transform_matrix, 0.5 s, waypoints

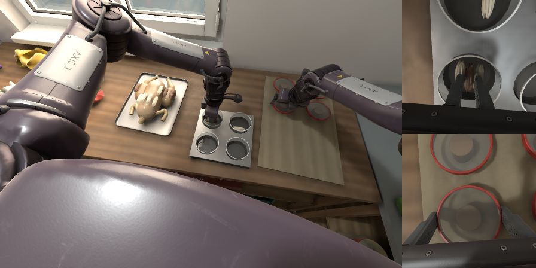R 700 -170 35, 41 4 -91, 9 -100 -1, 100. L 516 115 36, 0 0 -100, -99 -14 0, 18. Base. Camera 118 21 663, 44 16 -89, 34 -94 0
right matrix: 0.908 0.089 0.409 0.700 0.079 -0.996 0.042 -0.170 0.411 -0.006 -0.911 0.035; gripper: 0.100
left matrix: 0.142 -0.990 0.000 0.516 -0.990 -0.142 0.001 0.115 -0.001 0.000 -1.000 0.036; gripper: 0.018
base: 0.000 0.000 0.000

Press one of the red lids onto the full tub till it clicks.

right matrix: 0.912 0.089 0.401 0.697 0.081 -0.996 0.036 -0.160 0.403 0.000 -0.915 0.070; gripper: 0.090
left matrix: 0.141 -0.990 0.004 0.530 -0.990 -0.141 -0.001 0.116 0.001 -0.004 -1.000 0.032
